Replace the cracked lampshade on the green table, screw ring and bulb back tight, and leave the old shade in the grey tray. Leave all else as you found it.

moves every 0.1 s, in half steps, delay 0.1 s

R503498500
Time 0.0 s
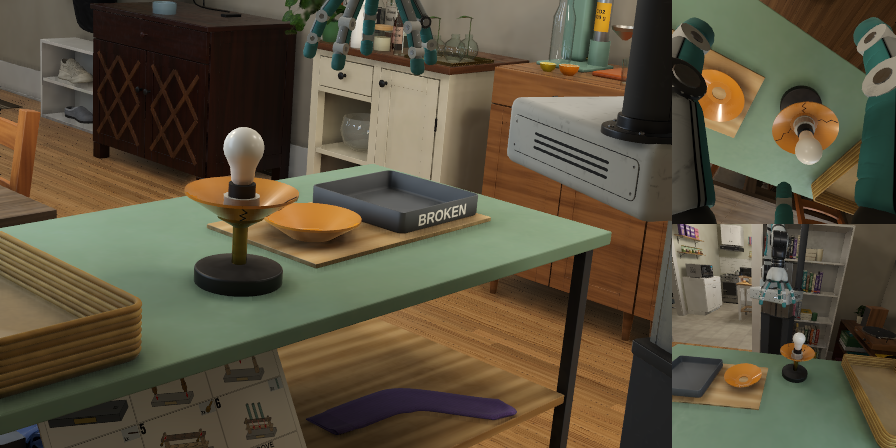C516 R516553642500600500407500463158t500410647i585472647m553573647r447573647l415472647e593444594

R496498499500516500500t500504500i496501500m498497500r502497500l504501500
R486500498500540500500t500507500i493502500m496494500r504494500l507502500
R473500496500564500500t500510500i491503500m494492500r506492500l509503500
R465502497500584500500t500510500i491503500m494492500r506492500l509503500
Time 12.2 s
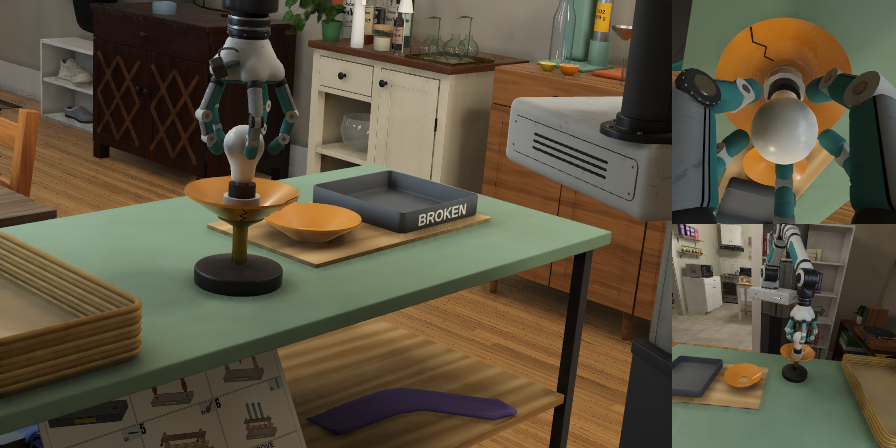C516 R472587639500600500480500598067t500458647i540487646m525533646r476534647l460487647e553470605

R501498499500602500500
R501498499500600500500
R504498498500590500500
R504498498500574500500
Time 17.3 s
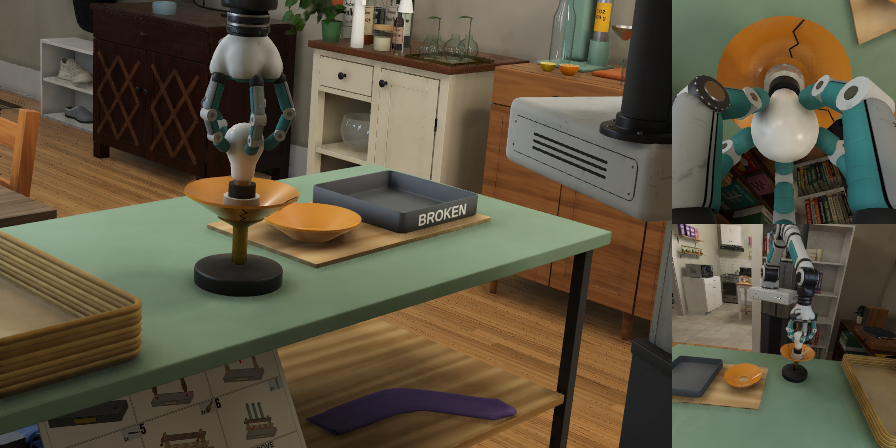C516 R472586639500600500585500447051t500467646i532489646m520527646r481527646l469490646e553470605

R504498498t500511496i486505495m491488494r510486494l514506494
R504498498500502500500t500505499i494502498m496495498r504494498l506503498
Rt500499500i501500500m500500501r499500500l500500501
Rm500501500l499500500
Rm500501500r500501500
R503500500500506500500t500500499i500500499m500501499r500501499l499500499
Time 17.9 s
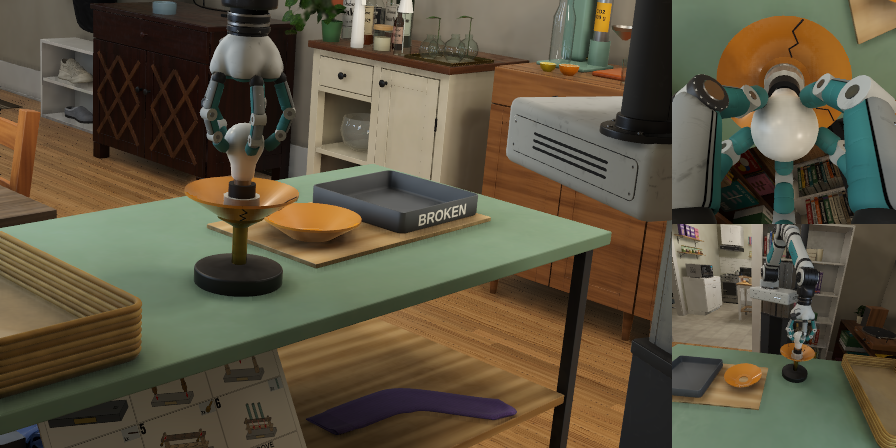C516 R472586639500600500584500446054t500465647i534488646m521528647r479528647l467489647e553470605

R501498499500534500500t500498500i502500500m501502500r499502500l498500500
R503498497500564500500t500494500i506499500m503505500r496505500l494498500
R504498498501584501500l494498500
R503498500501596501500i504499501m502503500
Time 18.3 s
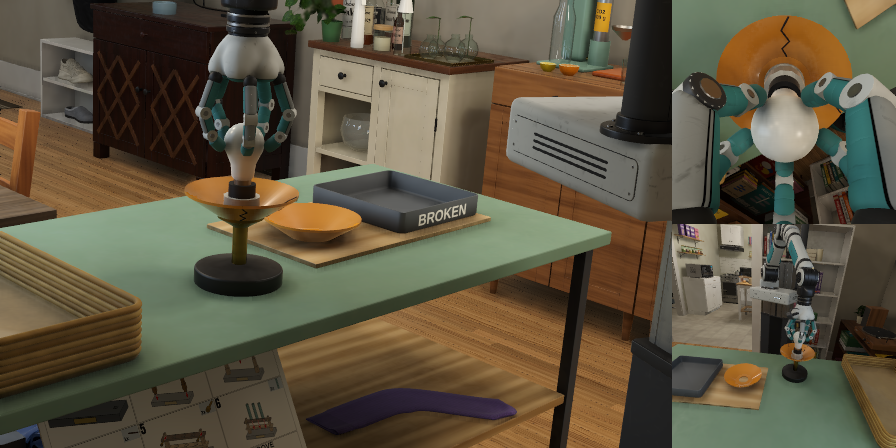C516 R472586639500600500568500426059t500462646i536488646m522531646r478530647l465489647e553470606

R501496499500600500500i501500501l498499500
R501496499500602500500
R503498500500602500500
R504498498500600500500
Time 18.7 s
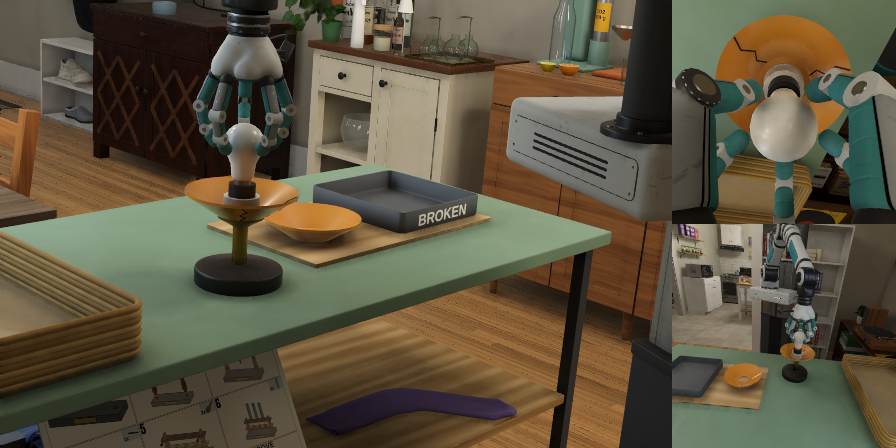C516 R472586639500600500499500400067t500459646i540487647m524533646r476534647l460487647e553470605

R504498498500600500500
R501496499500602500500
R501496499500602500500
R503498500500602500500
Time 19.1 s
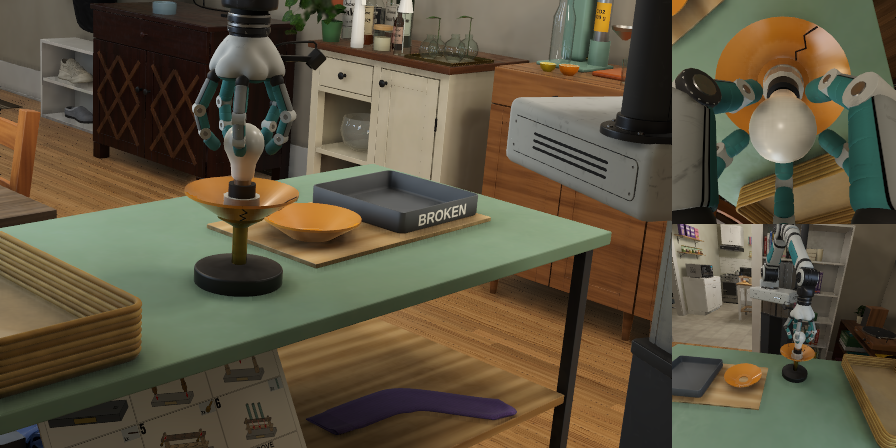C516 R472586639500600500429500430067t500459646i539487647m524534646r476534647l460487647e553470605

R504498498500602500500
R504498498500600500500
R501498499500600500500
R503498500501602501500
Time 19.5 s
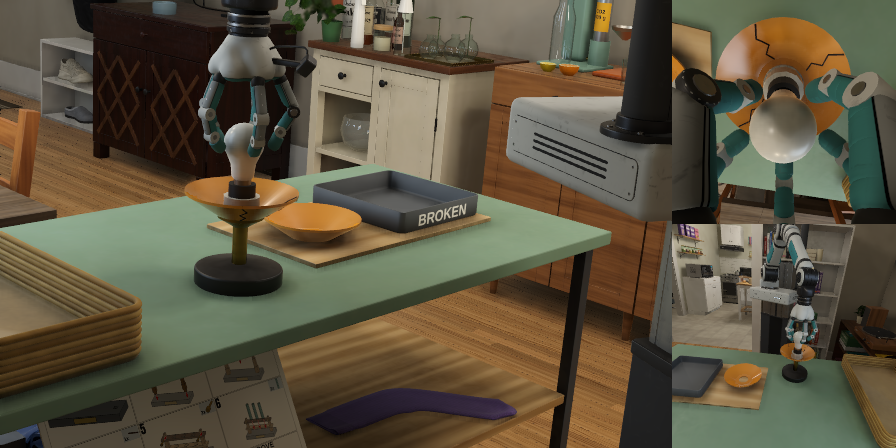C516 R472586639500600500400500500067t500459646i539487647m524534646r476534647l460487647e553470606

R504498498501602501500
R503496497499602501500
R501496499499600501500
R503498500500600500500
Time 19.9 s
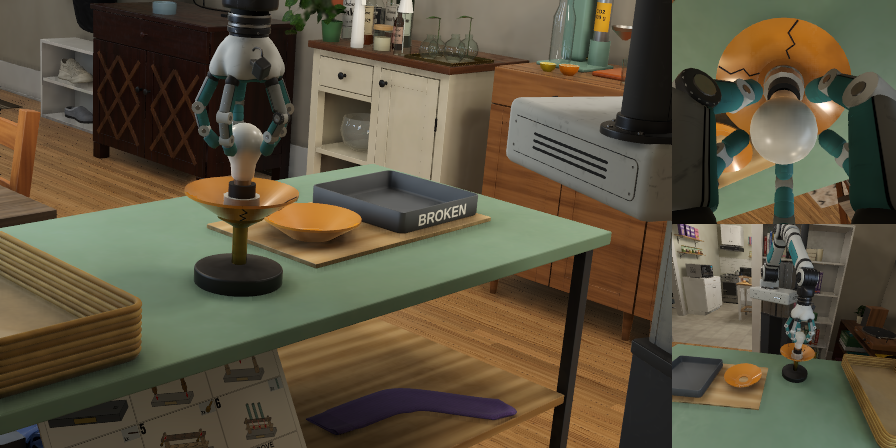C516 R472586639500600500429500571067t500459646i539487647m524534646r476534647l460487647e554470605

R503498500500602500500
R503498500500602500500
R503498500500602500500
R504498498500600500500
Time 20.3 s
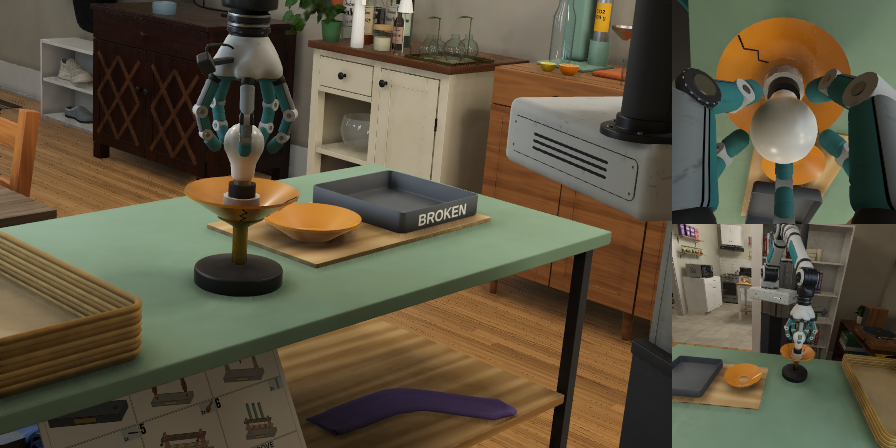C516 R472586639500600500499500600067t500459646i539487647m524534646r476534647l460487647e553470606

R503496497500600500500
R503496497500590500500
R503498500500574500500
R503498500500544500500
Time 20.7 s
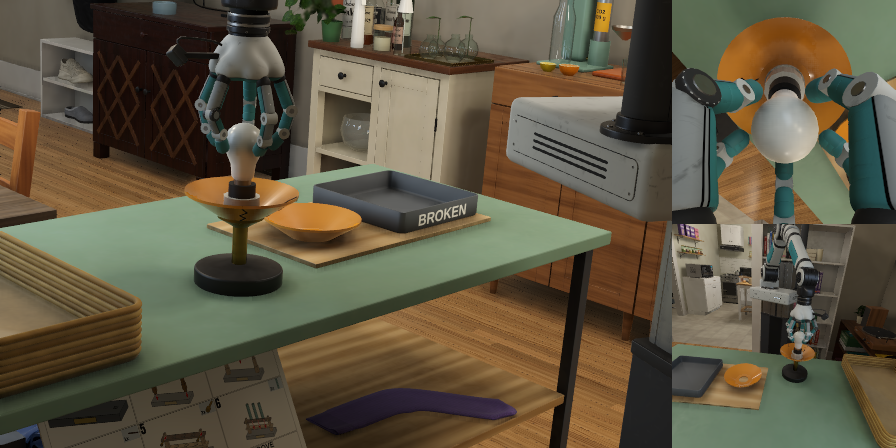C516 R472586639500600500567500574067t500459646i539487647m524534646r476534647l460487647e553470605

R504498498501516501500
hold
hold
Ri498500500m500499500r501498500l501500500
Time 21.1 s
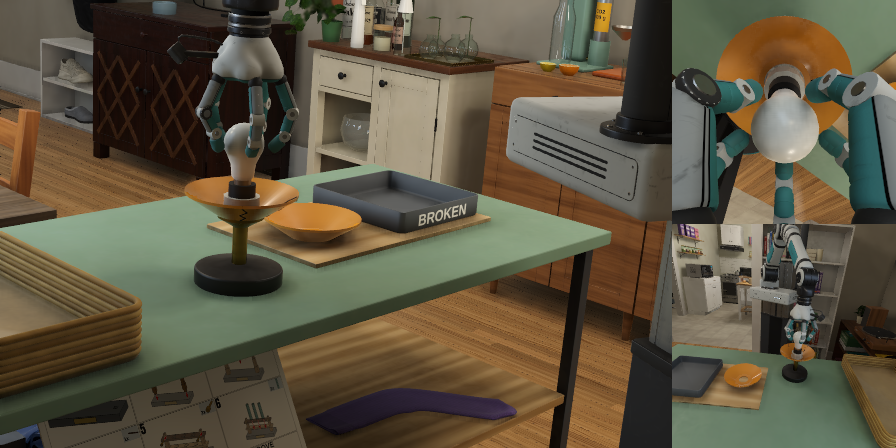C516 R473586639500600500581500559067t500459646i539487647m524534646r476534647l460487647e554470605

Rt500504500i495502500m498497500r503495500l505501500
Ri495502500
Rt500504500i495502500m497497500r503495500l505502500
Rt500504501i495502500m497497501r503495500l505502500
Rt500504501i497501500m497497501r504496500l505502500
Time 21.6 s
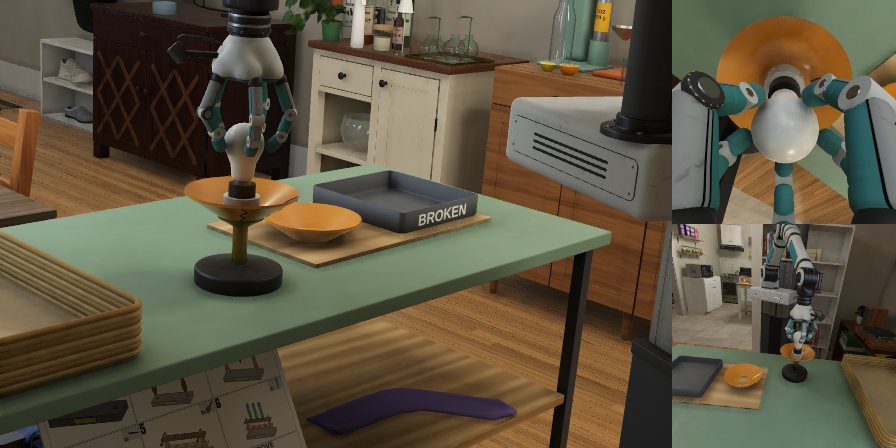C516 R472586639500600500581500559058t500463646i535489647m522531646r478529647l465488647e554470605

Rt500505500i499500499m497496500r501500499l505502500
R501498499t500502499i496501498m498497499r503497498l503501499
Rt500507497i488504496m494491496r507490496l509503496
Rt500511495i482506493m490486493r511484493l516505493
R503498500500496500500t500513495i480506492m488483492r513482492l519506492
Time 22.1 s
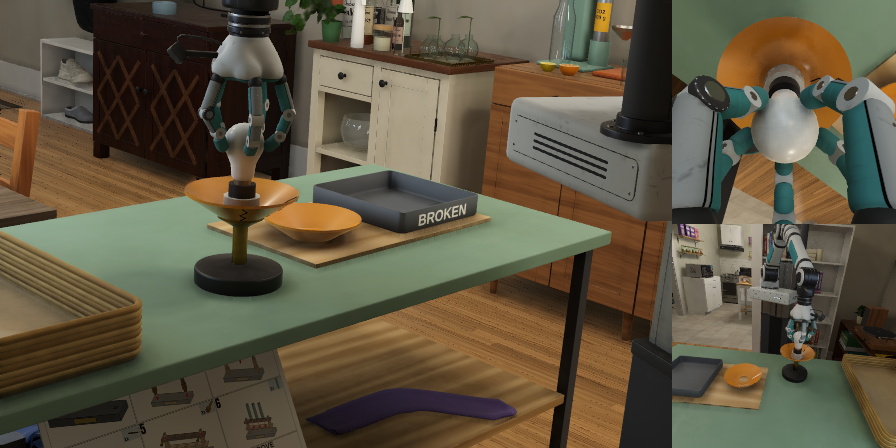C516 R472586639500600500581500559053t500466646i533490647m520528647r480527647l468490647e554470605

R501496499500470500500m489484492r513483491
R501496499500438500500i481506492
R501496499500416500500
R501496499500402500500
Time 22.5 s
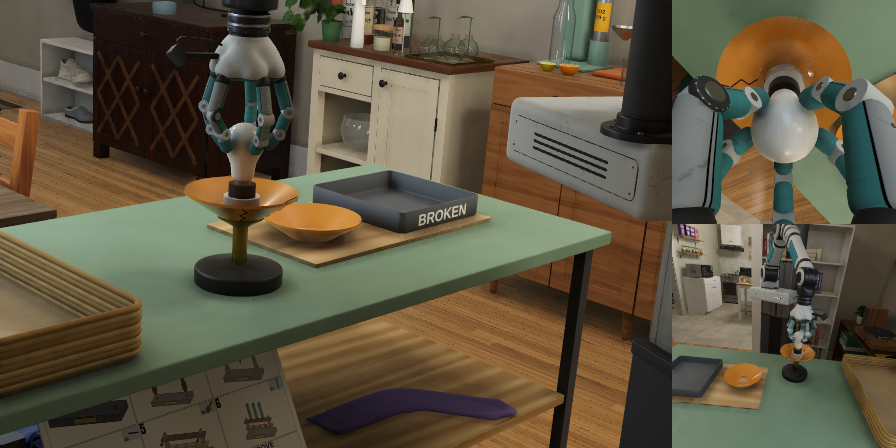C516 R472586639500600500558500582051t500467646i532490646m519528646r480527647l469489646e553470605

R501496499499398501500
R501496499499398501500
R501496499500396500500
R501496499500396500500
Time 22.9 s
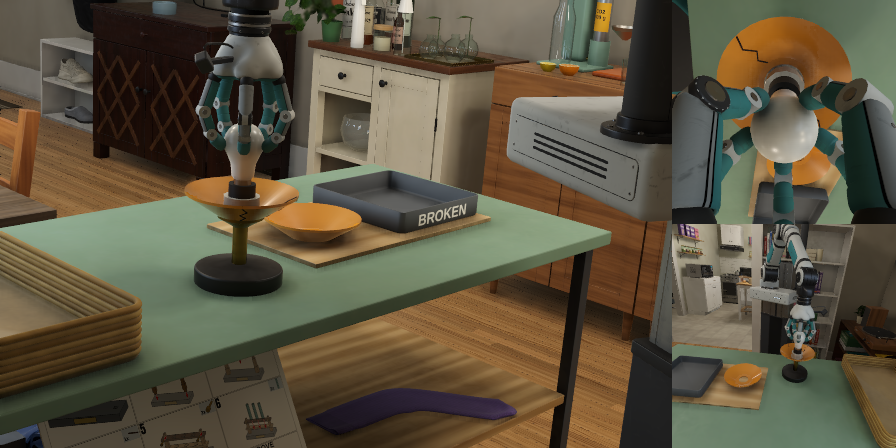C516 R472586639500600500484500599051t500467646i532490646m519528646r480527647l469489646e554470606

R503496497500396500500
R503496497501396501500
R503496497500398500500
R503496497500398500500
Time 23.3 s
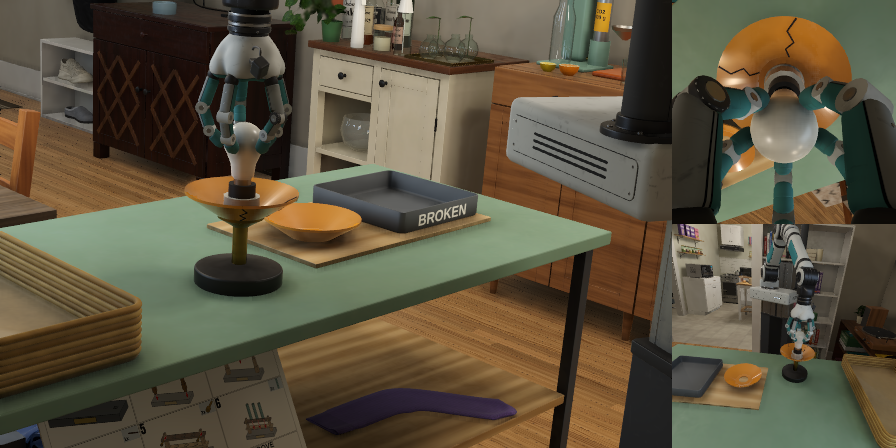C516 R472585640500600500418500558051t500467646i532490646m519528646r480527647l468489646e554470605

R503496497500396500500
R503496497500396500500
R503496497500398500500l518507491
R503496497500398500500
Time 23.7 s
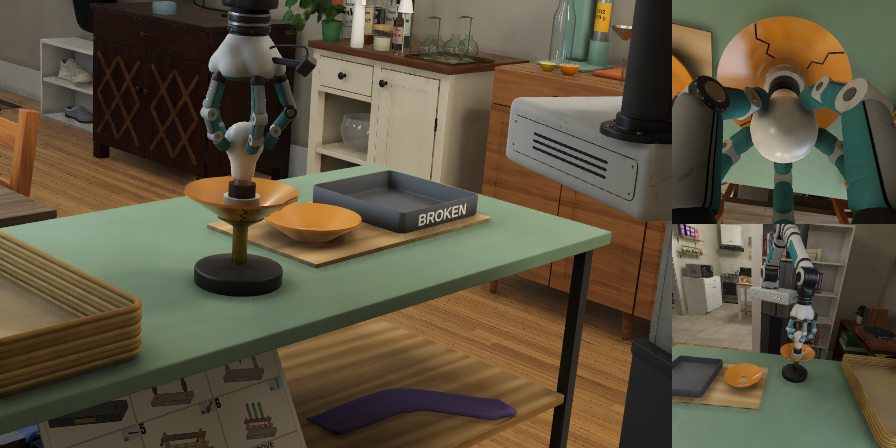C516 R472585640500600500402500483051t500467646i532490646m519528646r480526647l468489646e554470605

R503494497500398500500
R503494497500396500500
R503494497500396500500
R503494497500398500500
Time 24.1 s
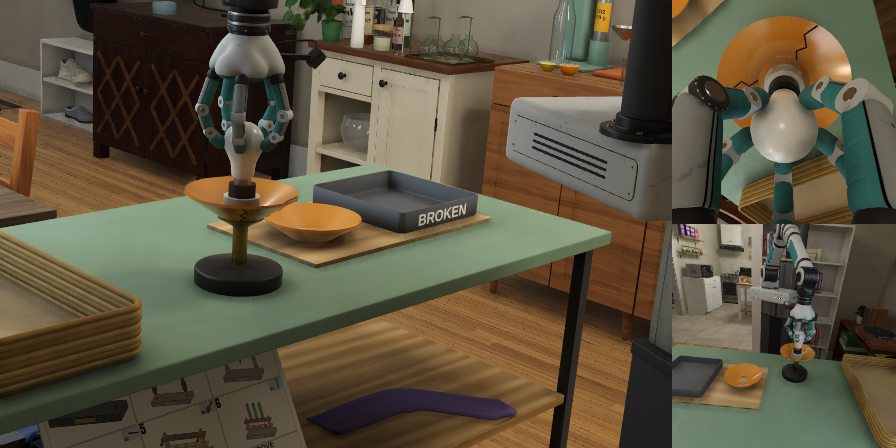C516 R472585640500600500443500418051t500466646i532490646m519528646r480526647l469489646e554470605

R503494497500398500500
R503494497500396500500
R503494497500396500500
R503494497499398501500
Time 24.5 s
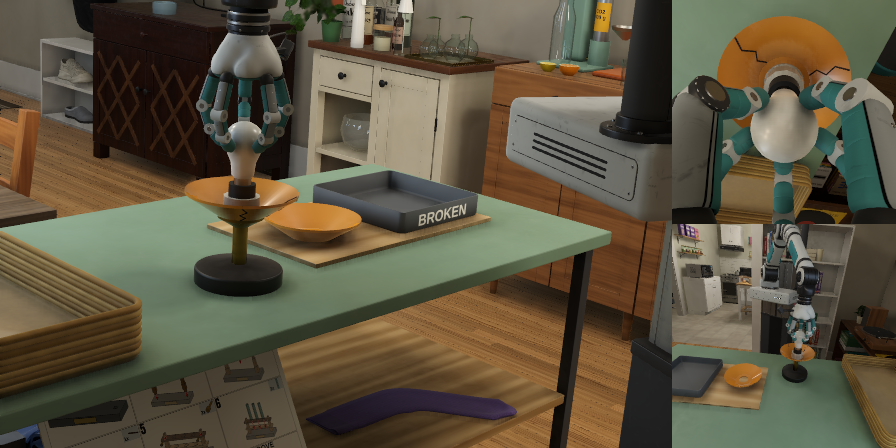C516 R472585639500600500519500402051t500466646i532489646m520527646r480526647l469489646e554470605

R503494497499400501500
R504492498500412500500
R504492498500432500500
R503496500500460500500
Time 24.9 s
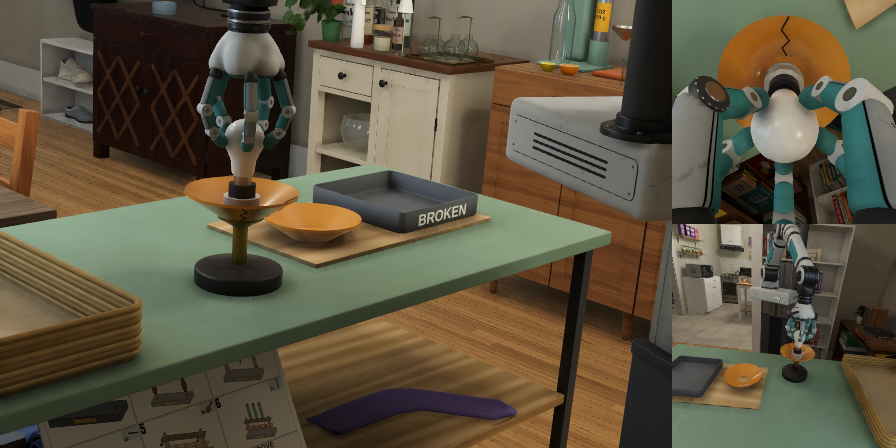C516 R472584639500600500578500437051t500467646i532489646m520527646r480527647l469490646e554470605

R503498500
R503498500499498501500
hold
hold
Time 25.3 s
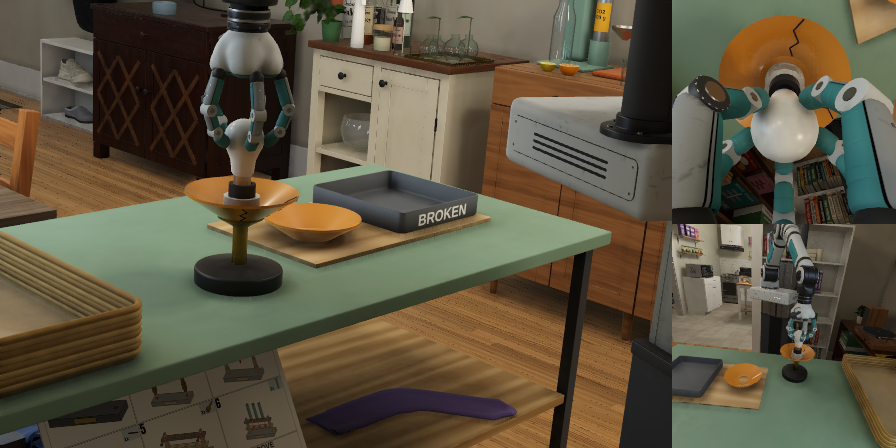C516 R472584639500600499585500447051t500467646i532489646m520527646r480527647l469490646e554470605

R503478497
R501462496500504500500
R491458480501530501500
R479466464500558500500
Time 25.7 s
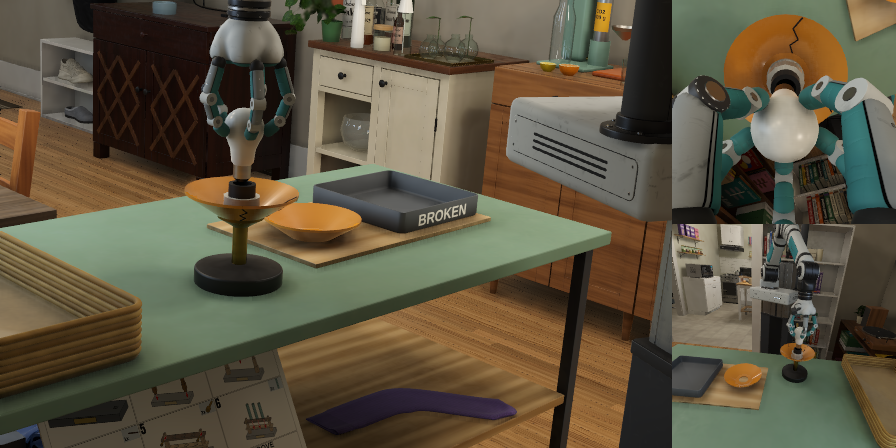C516 R472579639500600500582500443051t500467646i532489646m520527646r480527647l469490646e555468605

R468480450500576500500t500513495i482508492r512484492l518506492
R460492440500584500500
R460502437500588500500
R460510440500590500500
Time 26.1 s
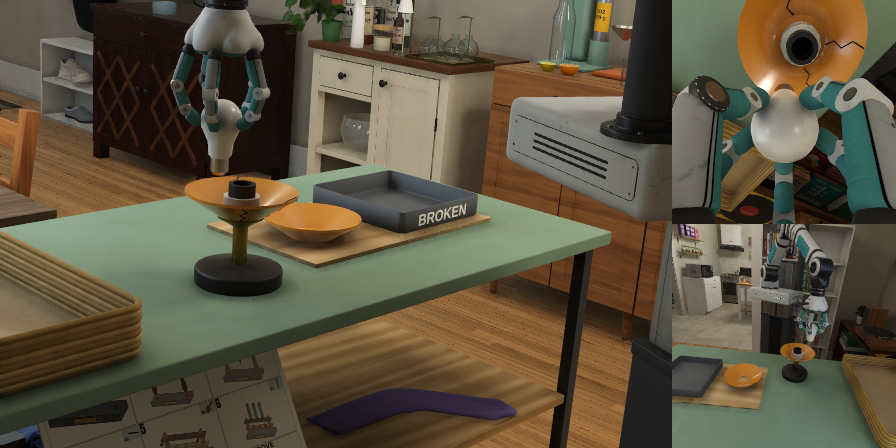C516 R464576627500600500536500407051t500467646i532490646m520528646r480527647l469490646e553469600

R460518440500590500500
R462526442500590500500
R465532441499592501500
R468542447499592501500
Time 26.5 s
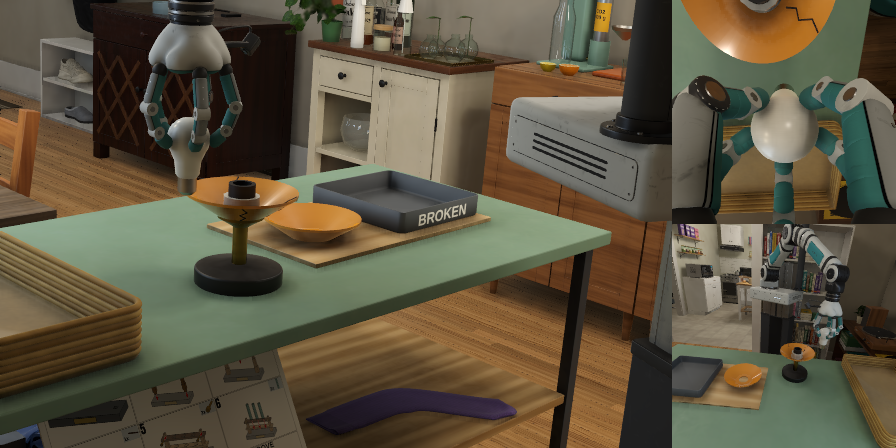C516 R454581614500600500468500405051t500467646i532490646m520528646r480527647l469490646e546475595

R470550453499592501500
R475560460500594500500
R479566467500596500500
R484572474499598501500
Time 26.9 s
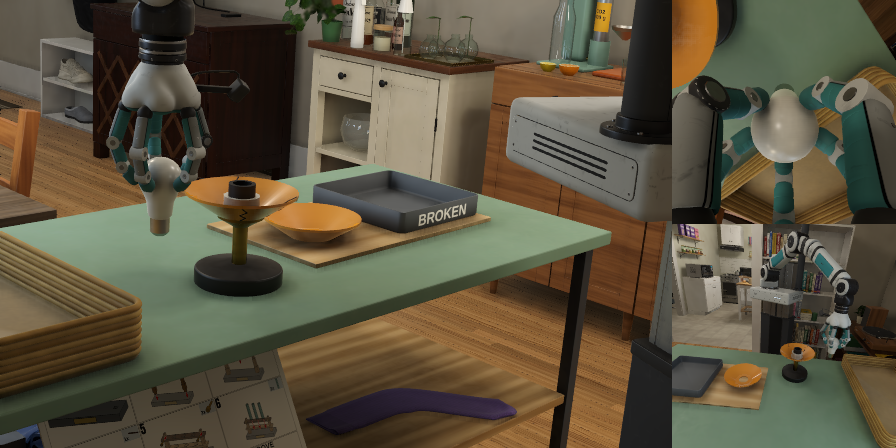C516 R447594605501600500414501449051t500467646i532490646m520528646r480527647l469490646e539484591

R490576482500600503500
R495576487501592501500
R498570493500570500500
R503558497499544501500
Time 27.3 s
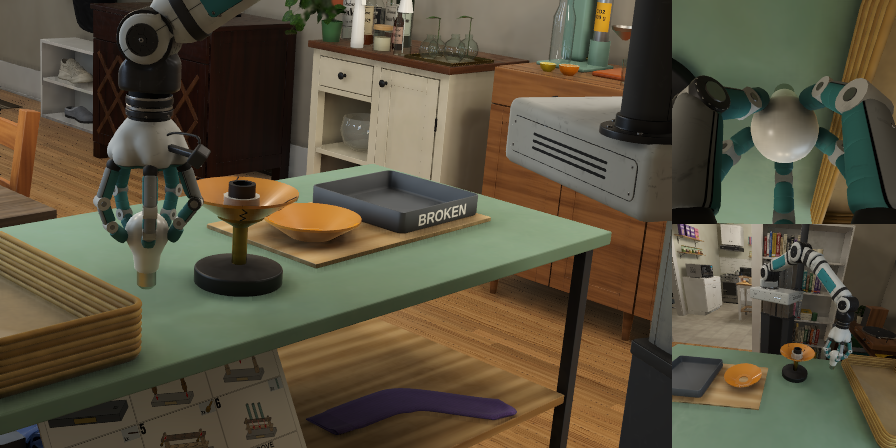C516 R445611601500600500402500518051t500467646i532490646m520528646r480527647l469490646e533496590

R504538498500520503500
R504518498
R504506498500500500500
hold
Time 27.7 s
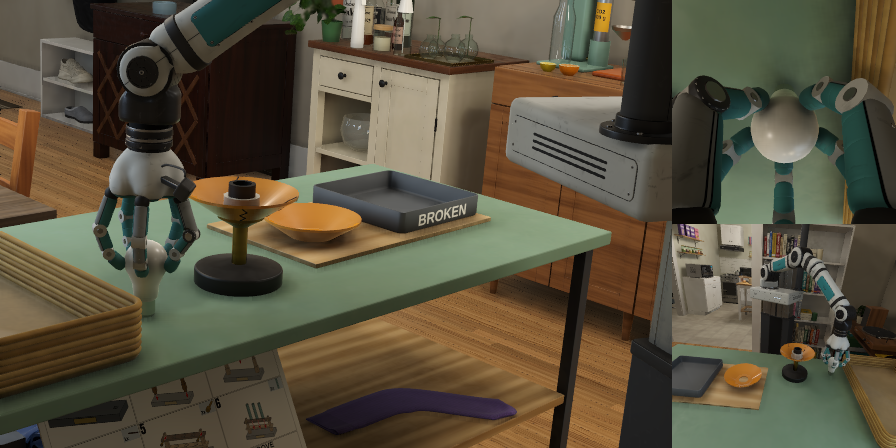C516 R445619601500600500405500532051t500467646i532490646m520528646r480527647l469490646e531502590

hold
R501498499t500508497i489504496m493491496r507490496l511504496
R501496499t500501500i498501500m499498500r501498500l502501500
Rt500499500i501500500m501500500r500501500l499500500
Rm501500500
Rt500499499m500500499r500500499l500500499
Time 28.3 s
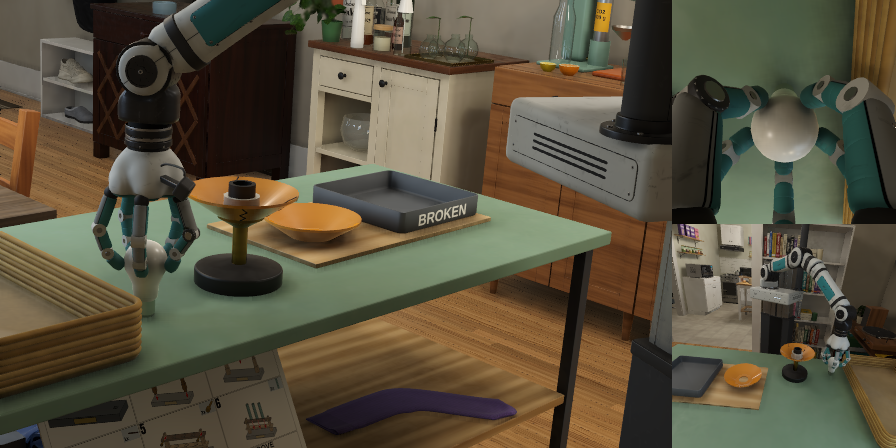C516 R445619601500600500405500532054t500465647i534489647m521529647r479528647l467489647e531502590

Rt500499500i501500500m500501500r499500500l499500500
Rt500496500i504499500m502503500r497503500l496499500
R503494500t500493500i508497500m505506500r495507500l492497500
R503474500i506498500m504505500
R503450500500502500500r498504500
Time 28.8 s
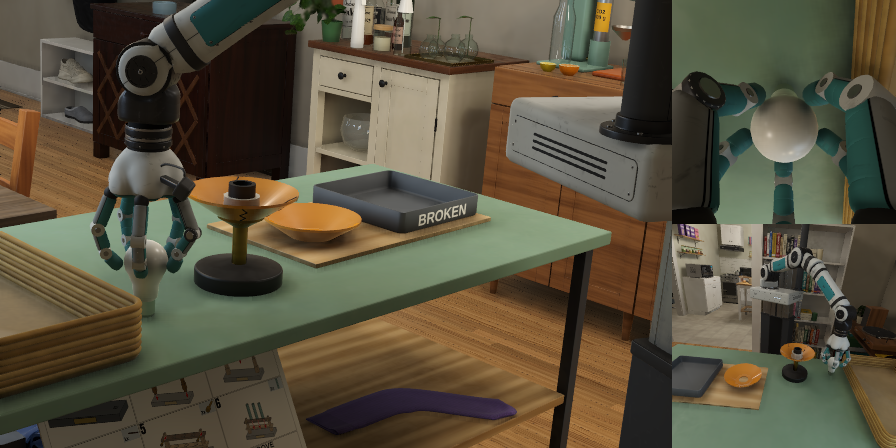C516 R444619601500600500405500532062t500461646i538488647m523532647r477531647l463488646e531502590

R506434500500518500500
R509430505500538500500
R515436517500566500500
R525448529500590500500
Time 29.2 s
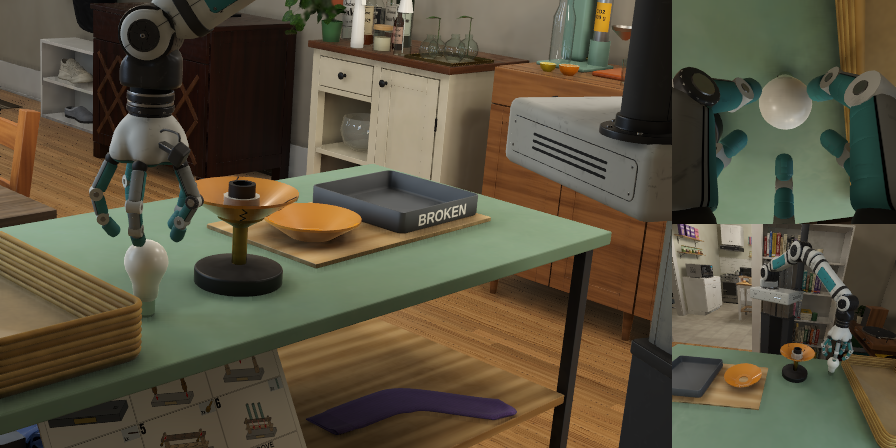C516 R445606602500600500411500545070t500457646i541487647m525535647r475535647l459486646e534494590

R531456537500602500500
R534462543500604500500
R537468546500604500500
R537472549500604500500
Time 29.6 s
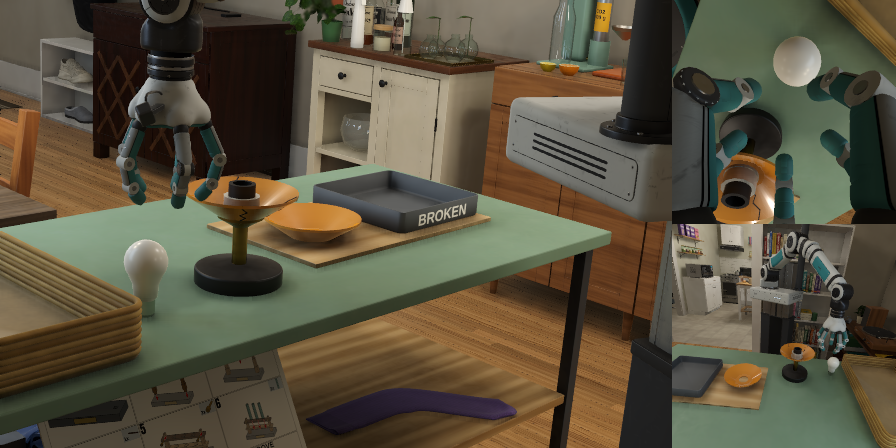C516 R451596609499600500465500594070t500457646i541487647m526535647r475535647l459486646e540484593

R537476549500604500500
R538478550500604500500
R539480549500602500500
R539482549499602499500
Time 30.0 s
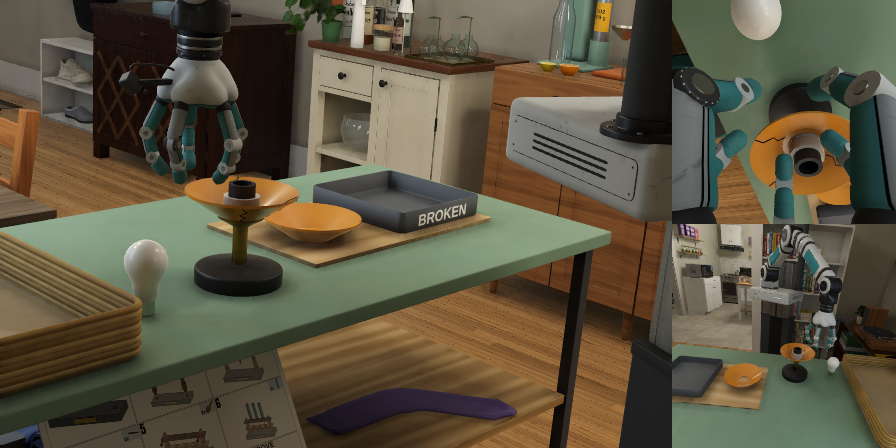C516 R459591621499600500543500590070t500457646i541487647m526535647r475535647l459486646e545477598

R541486550499604499500
R540488551500604500500
R537494549501600499500
R535498544501592499500
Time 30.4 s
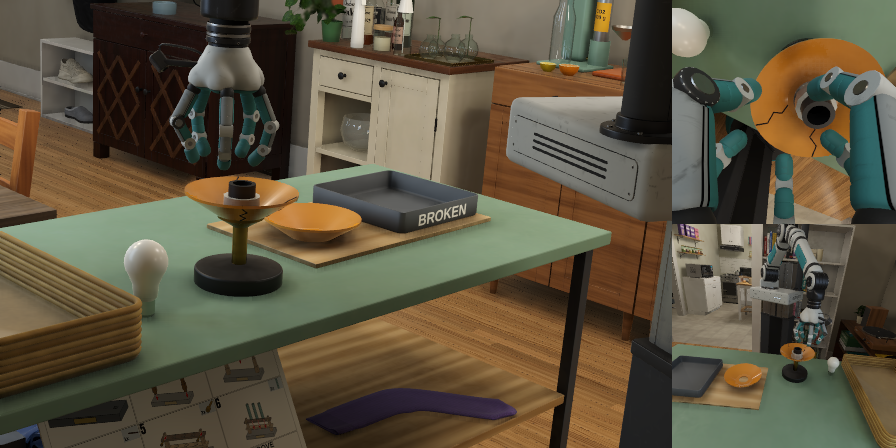C516 R467588632500600499595501532070t500457646i541487647m526535647r475535647l459486646e550473603

R526510530500568500500
R516520515500540500500
R507516504501518499500
hold
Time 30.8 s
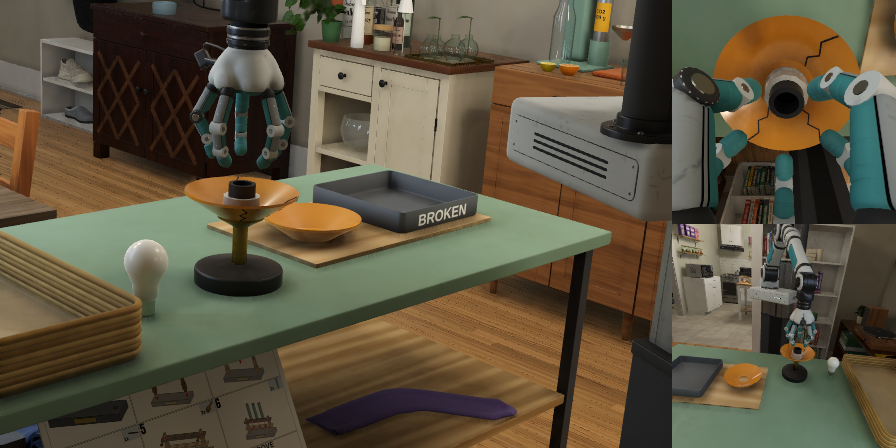C516 R472591639500600499598500480070t500457646i541487647m526535647r475535647l459486646e552472606

hold
hold
R503520500t500501501i498500500m499499500r501499500l501501501
R503542500500502500500t500502500i496501499m497497499r502497499l503501500
